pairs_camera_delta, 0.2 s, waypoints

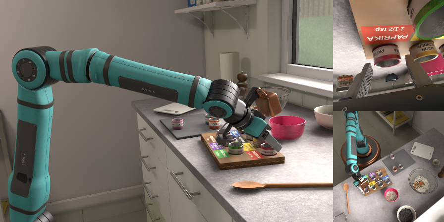R 303 95 983, 70 57 43, -38 -20 90, 59. Camera 410, -7 -97 -25

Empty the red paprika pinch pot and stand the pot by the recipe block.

position x=-9 y=-37 z=-12 rotation rx=-0.1 ry=+0.0 rz=-0.1
